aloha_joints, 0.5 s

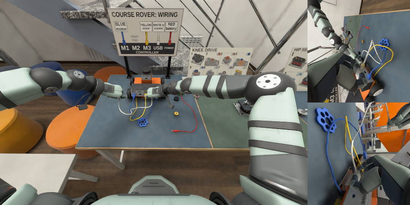R joints 119 20 46 93 5 -7 -103, 585 13 77, 51 9 -85, 1 99 11, 6, tips 16 26 91, 15 51 91, 6 38 52, -9 36 47. L joints 150 51 37 116 23 -23 -114, 491 169 171, 49 0 -87, 0 100 0, 6, tips 14 -26 91, 15 -51 92, 5 -38 52, -9 -36 47. Torso joints 675. Base. Head 0 49. Camera 130 1 546, 66 0 -75, 0 -100 0
[2.621, 0.890, 0.642, 2.024, 0.406, -0.408, -1.986, 0.08, 0.014, -0.026, 0.091, 0.015, -0.051, 0.092, 0.005, -0.038, 0.052, -0.009, -0.036, 0.047, 2.069, 0.341, 0.811, 1.615, 0.088, -0.117, -1.801, 0.07, 0.016, 0.026, 0.091, 0.015, 0.051, 0.091, 0.006, 0.038, 0.052, -0.009, 0.036, 0.047, 0.675, 0.000, 0.000, 0.000, 0.000, 0.850]

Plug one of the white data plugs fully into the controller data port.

[2.617, 0.888, 0.642, 2.020, 0.405, -0.410, -1.986, 0.00, 0.015, -0.035, 0.087, 0.017, -0.041, 0.086, 0.005, -0.038, 0.052, -0.009, -0.036, 0.047, 2.044, 0.339, 0.788, 1.573, 0.025, -0.117, -1.890, 0.00, 0.018, 0.049, 0.076, 0.020, 0.030, 0.075, 0.006, 0.037, 0.053, -0.009, 0.036, 0.047, 0.675, 0.000, 0.000, 0.000, 0.000, 0.850]
